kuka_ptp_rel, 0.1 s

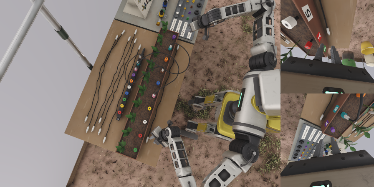R joints 108 80 -99 118 -102 84 -97, 427 -376 234, 35 -12 -93, 67 72 16, 24. L joints 100 63 -114 123 -120 85 -51, 419 323 130, 29 35 -89, -89 44 -11, 24. Torso joints 473. Base. Camera 519 276 1135, 7 -19 -98, -94 -33 0

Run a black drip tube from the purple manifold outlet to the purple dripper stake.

R: PTP_REL {A1 -3.12, A2 -1.07, A3 -2.01, A4 0.84, A5 -5.79, A6 -2.07, A7 4.67}
L: PTP_REL {A1 -2.59, A2 -1.74, A3 -1.47, A4 -2.17, A5 -4.31, A6 -1.31, A7 1.18}
